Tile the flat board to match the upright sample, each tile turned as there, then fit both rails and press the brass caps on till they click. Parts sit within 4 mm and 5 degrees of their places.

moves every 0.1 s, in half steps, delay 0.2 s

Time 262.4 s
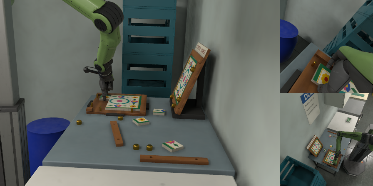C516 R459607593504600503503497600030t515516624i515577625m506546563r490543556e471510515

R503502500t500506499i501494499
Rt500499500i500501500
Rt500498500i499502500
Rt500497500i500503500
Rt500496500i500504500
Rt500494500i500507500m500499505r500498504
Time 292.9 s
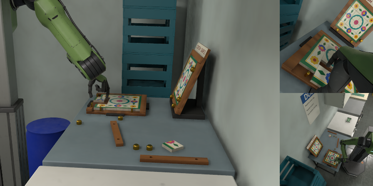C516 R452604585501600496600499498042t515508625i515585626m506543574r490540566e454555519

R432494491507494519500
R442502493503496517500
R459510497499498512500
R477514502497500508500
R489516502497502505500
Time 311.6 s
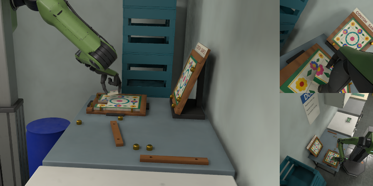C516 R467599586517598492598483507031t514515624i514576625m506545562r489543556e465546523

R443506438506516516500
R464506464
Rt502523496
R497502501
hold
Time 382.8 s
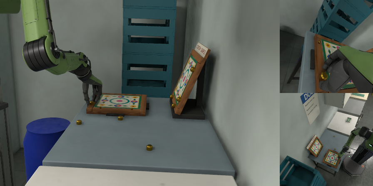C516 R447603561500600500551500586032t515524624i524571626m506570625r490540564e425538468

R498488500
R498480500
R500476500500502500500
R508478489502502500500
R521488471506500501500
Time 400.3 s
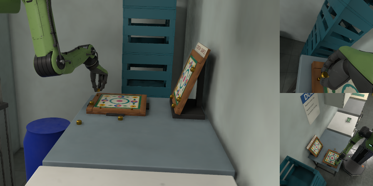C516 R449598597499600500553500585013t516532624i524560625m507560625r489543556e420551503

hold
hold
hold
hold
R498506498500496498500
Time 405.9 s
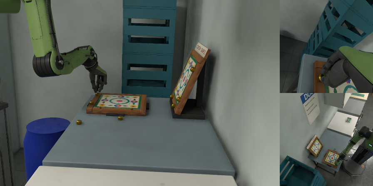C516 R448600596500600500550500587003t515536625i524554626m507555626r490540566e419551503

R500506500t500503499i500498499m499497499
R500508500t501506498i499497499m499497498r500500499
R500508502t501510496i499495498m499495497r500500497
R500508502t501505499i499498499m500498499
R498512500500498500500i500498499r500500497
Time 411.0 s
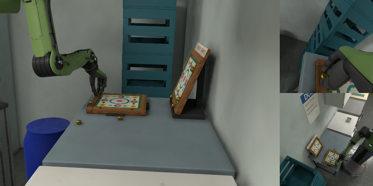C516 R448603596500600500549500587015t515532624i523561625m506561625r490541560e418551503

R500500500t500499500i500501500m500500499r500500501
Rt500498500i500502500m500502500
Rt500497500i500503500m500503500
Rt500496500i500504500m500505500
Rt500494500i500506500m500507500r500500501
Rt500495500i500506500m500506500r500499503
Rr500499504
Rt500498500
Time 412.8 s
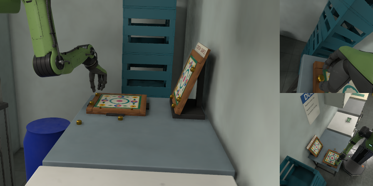C516 R448598596500600499550501586033t515523624i524571626m506571625r490540566e419551503

R498496500
R498488500e500490500
R500482500e500482500
R500484500e500482500
hold
hold
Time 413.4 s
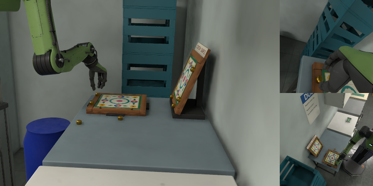C516 R448596596500600500550500587033t515523624i524571626m506571625r490540566e419550503

hold
R498504473500498498500
R494506445501496496500
R491508416499494494500
R489508401499492494500
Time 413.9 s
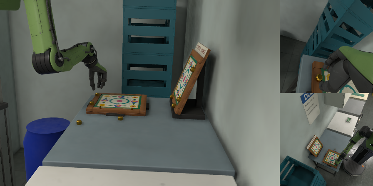C516 R448596593501600499549500587033t515523624i524571626m506571625r490540566e419548502

R490508395497490493500
R490506395497490495500
R489506397497490495500
R490506395496488497500
R490504393496486499500
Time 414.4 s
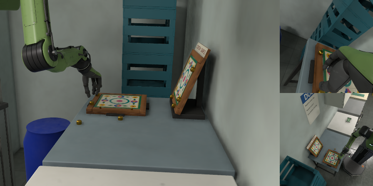C516 R445598568506600498543499590033t515523624i524571626m506571625r490540566e421540477

R492504394494486501500
R492504396493484503500
R492506396493482505500
R492506394493480507500
R494506396491480509500
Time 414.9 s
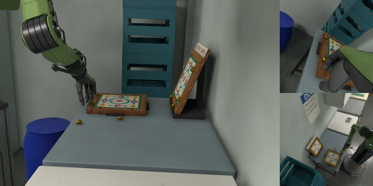C516 R443599541506600495531503595033t515523624i524571626m506571625r490540566e431521455

R496504406491480509500
R498504423493484509500
R499502453495490505500
hold
hold
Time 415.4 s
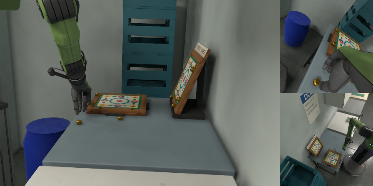C516 R442600518500599489514511598033t515523624i524571626m506571625r490540566e445500446

hold
R498506502508500503500
R498514502515500506500
R501530496516502504500
R501544492512506500500
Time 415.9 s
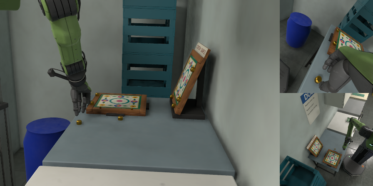C516 R442601517499600491513509599033t515523624i524571626m506571625r490540566e446498446

R499542494509508495500
R496532497
R498516500501502496500
hold
hold
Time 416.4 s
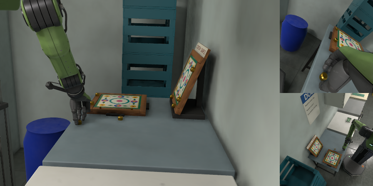C516 R441610516500600500517500598033t515523624i524571626m506571625r490540566e436506445

R500500500
Rt500505500i500495500m500496500
Ri500494500
Rt500505500i500494500m500496500
Rt500504500i500494499m500496500
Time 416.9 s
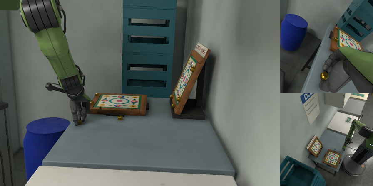C516 R442610516500600499517501598029t515525624i524568626m506569625r490540566e434506445

Rt500504500i500494499m500496500
Rt500504500i500494500m500496500
Rt500504500i500498500m500496500
Rt500499500i500501500m500496500
Rm500495500
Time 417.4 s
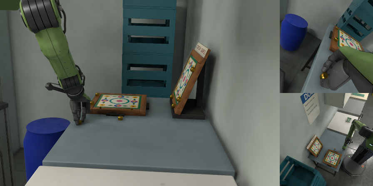C516 R442610516500600499517501598016t515530625i524560626m506563625r490540566e434506445

Rt501505499i500497500m500499500
Rt501511498i499494499m500499499r500500499
Rr500500497
Rt500508498
R500496502500500502500t500508497m500496498r500500497
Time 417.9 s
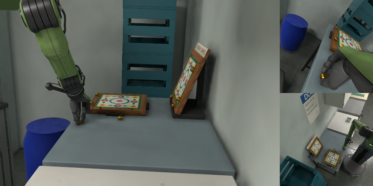C516 R442610516500600499517501598014t515531625i524560626m506561625r490540565e434506445

R500490502t501509497i499494498r500500497
R502480500499496504500
R502472500497494506500r500500497
R500464502489496504500t501510497
R501462508484500502500r500501497
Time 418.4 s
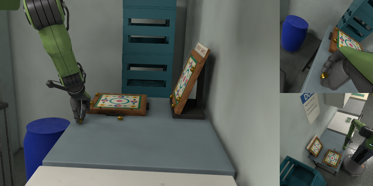C516 R442607516498600499516501599014t515532624i524560626m506561625r490540560e437505445

R508470528488506498500m500496498
R519482549498514498500t501511497
R532486572505524497500m500495498r499501499
R541486587507530497500i499494498
R550488595507534495500r500501499
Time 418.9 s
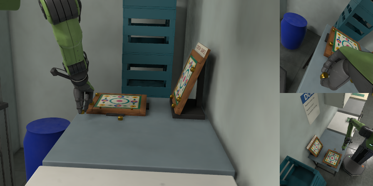C516 R444600523497600492522508597013t515532624i524560626m506561625r490541557e446501447

R552492595509536495500r500501499
R550498586509534495500t502513497i499493498
R542500571507528497500
R526502544503518496500m499494498
hold
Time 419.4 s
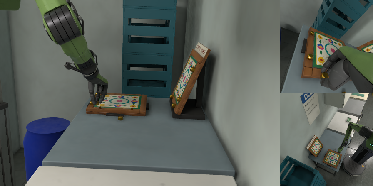C516 R457598545499600499549501587013t515532624i524559626m506561625r490543556e445515457

R503500505
hold
R500500500502500500500
R500500500
R498504500
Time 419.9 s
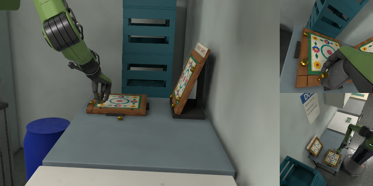C516 R459598549500600500554500584013t515532625i525559626m506561625r490543556e444520460

R496510501
R496512501
R498510500
R498508500
R500506500
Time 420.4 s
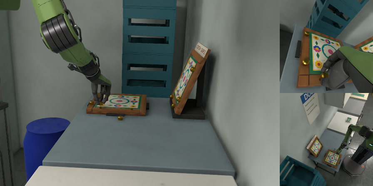C516 R458600549500600500554500584013t515532625i525559626m506561625r490543556e442521461

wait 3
R498500500
R498502498
R498504498
R498506500500502500500t500512496i498492497
R500506500
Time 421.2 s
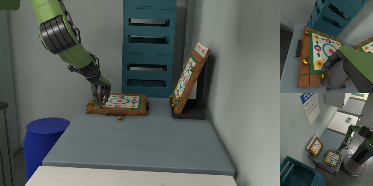C516 R458601549500600500554500584013t515532625i525559626m506561625r490543556e441522461

R500508500
R500508500
R498508500
hold
R500502500
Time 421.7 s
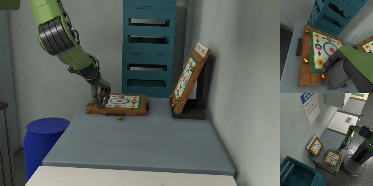C516 R458603549500600500554500584013t514532624i524559625m506561625r490543556e439523461

hold
hold
Rt502510497i499495498m500496498
Rt501503499i500498499m500499499
Rt500499500i500501500m500501500
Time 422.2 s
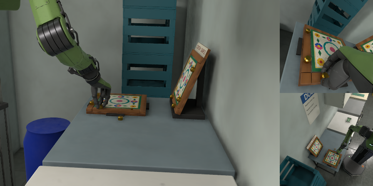C516 R458604549500600500554500584013t514532624i524559625m506561625r490543556e439524461

Rt500498500i500502500m500502500
Rt500497500i500503500m500503500
Rt500496500i500504500m500504500
Rt500497500i500504500m500503500
Ri499504500r500498505
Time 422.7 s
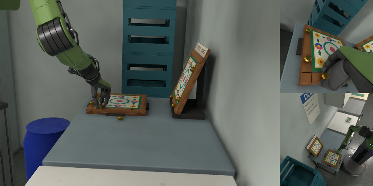C516 R458604549500600500554500584019t514529624i524562625m506564625r490543556e439524461

Rt501500500r500499505
R500494500r500500506
R500490498m501500500r500499505
R500484498r500499505
R498482500500498500500
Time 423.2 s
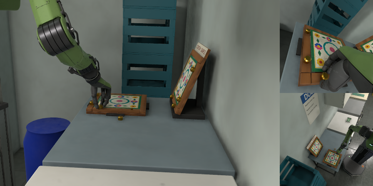C516 R458603549500600500554500584024t515527624i523566625m506566625r490542562e439523461

R498484500
R500492500
R500496500
hold
hold
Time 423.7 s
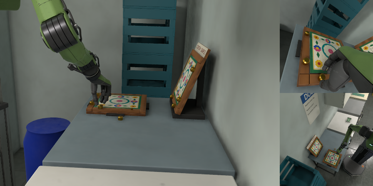C516 R458600548500600500554500584024t515527624i523566625m507566625r490541566e442521460

hold
Rt500505500i500495500m500496500
hold
Rt500505500i500495500m500496500
Rt500504500i500495500m500496500
Rt500504500i500495500m500496500
Rt500504500i500495500m500496500
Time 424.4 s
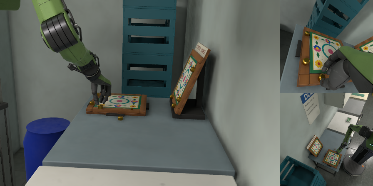C516 R458600548500600500554500584015t515531624i523562625m507562625r490541566e442521460

Rt500504500i500495500m500496500
Rt500505500i500495500m500496500
Rt500505500i500494500m500496500
Rt500505500i500496500m500495500
Rt500504500m500495500
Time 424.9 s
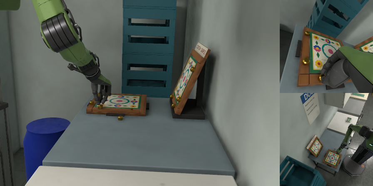C516 R458600548500600500554500584003t515537624i524554626m507556625r490541566e442521460

R500504502498502500500t500505498i499497498m500498499
R502508502t501510497i499495498m499496498r500500498
R500510500r500500497
R500508500t501504499i499498500m500499500
R500510498t501506498i499495498m500498499r500500497
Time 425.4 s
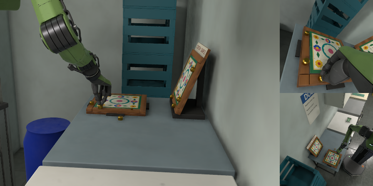C516 R458600549500600500554500584000t515542624i524550625m507552625r490541565e441522461

R500514500
R500514500r500501498
R500514498
R502514498
R502510498
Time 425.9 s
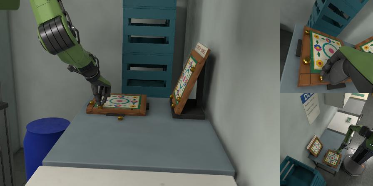C516 R458601549500600500554500584000t514542624i524549625m506551624r490541561e440523461

R502504498
R502498498
R502494498
R500492498t501507497i498498499
Rt501508497i498497499m500497499
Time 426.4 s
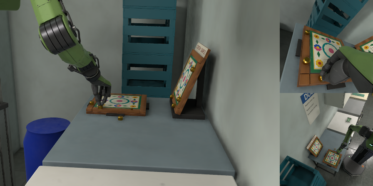C516 R458601549500600499554500584000t515543624i524549625m506551625r490542560e441522461

R498496500t501509497r500500499
R500498502t502510497i499495498m500496498r500500498
Rt502511496i498494498m499495498
Rt502512495m499495497r500501498
Rr500501498
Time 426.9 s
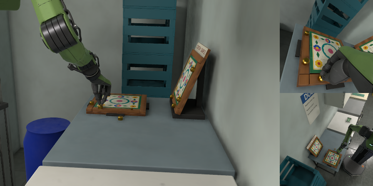C516 R458600549500600499554500584000t515544624i524550625m507551625r490542559e442521460

Rt501505497i500500499m500500498r500500501
Rt501492500i501510500m501509500r500499505
Rt500483501i501515500m500516501r500497507
Ri500515500r500498507
Rt500488501m500508501
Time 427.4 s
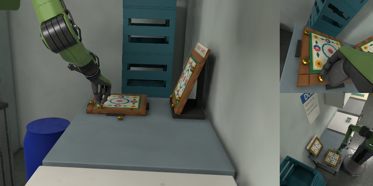C516 R458600549500600500554500584000t515541623i524555625m506556624r490542561e442521461

hold
hold
R500502500
R500508500
R500516500
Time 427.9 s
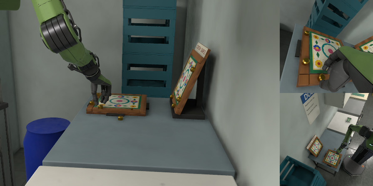C516 R458600549500600500554500584026t515526624i524567625m506567625r490540566e442521461

R500520500
R500518500
R500510502
R500506500
hold
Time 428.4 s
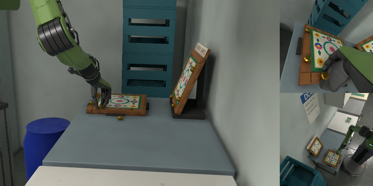C516 R458604549500600500554500584026t515526624i524567625m506567625r490540566e439524461

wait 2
Rt500505500i500495500m500495500
hold
Rt500505500i500495500m500495500
Rt500501500i500499500m500499500
Rt500504499i499498499m500498499r500501498
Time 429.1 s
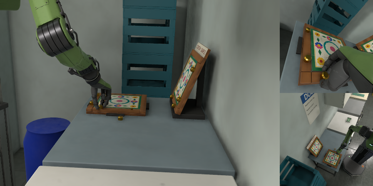C516 R458604549500600500554500584019t515529624i524564625m506563625r490540566e438524462

Rt500506498i499497499m500497498r500500497
R500498502t500507498i499496499m500496499
R500496502502500500500r500500497
R500494502r500500497
R500492500
Ri500497499r500501497
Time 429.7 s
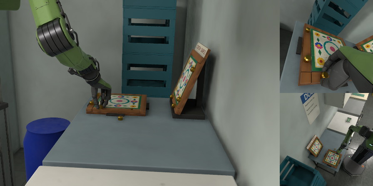C516 R458604549500600500554500584015t515532624i523562625m506562625r490540563e439524462

hold
hold
Rr500501498
hold
Rt500503499i500499500m500498499r500500499
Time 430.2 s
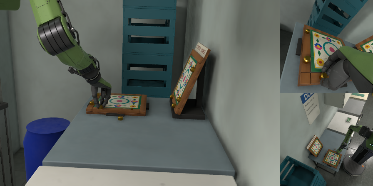C516 R459603549500600500554500584014t515532624i524561625m506561625r490542558e439523461

Rt500499500i500501500m500500501r500499501
Rt500498500i500502500m500502500
Rt500497500i500503500m500503500
Rt500496500i500504500m500504499
Rt500494500i500507500m500508500r500500502
Rt500495500r500499504
Rt500496500i500504500r500499505
Rr500500505
Ri500501500
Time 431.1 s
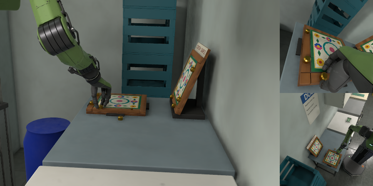C516 R459603549500600500554500584029t515525624i524569625m507570626r490541561e439523461

R498496500
R498488500
R500480500
R500474500498498500500
R500478512500500498500
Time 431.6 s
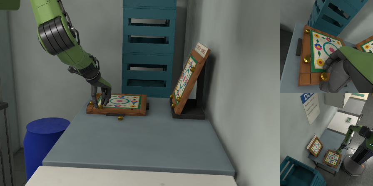C516 R458602549500600500554500584033t514523624i524570625m507571626r490541565e440523461

R501488531502506498500
R506496555502512498500
R509500574500516498500
R513502587500518500500
R514504593502518502500
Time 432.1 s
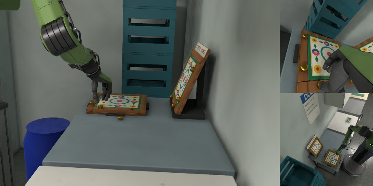C516 R459598554501600501557499582033t515523624i524570625m507571626r490541566e440525464

R515506589499514504500
R514506579499512504500
R510504556499508504500
R504500527500504502500
hold
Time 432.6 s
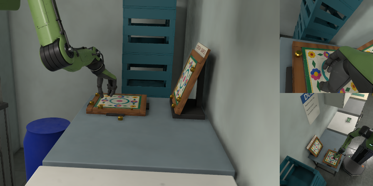C516 R462600576499600501568500573033t515523624i524570625m507571626r490541566e432541485

hold
hold
R502500500
B500500499
B500500491
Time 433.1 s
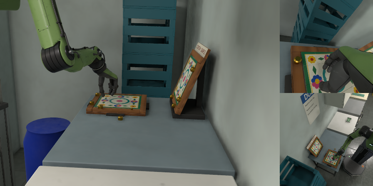C516 R463600579498600501569501572033t515523624i524570625m507571626r490541566e432542489

B500500477
R500500498 B500500460
B500500445
B500500434
R500500498 B500500427
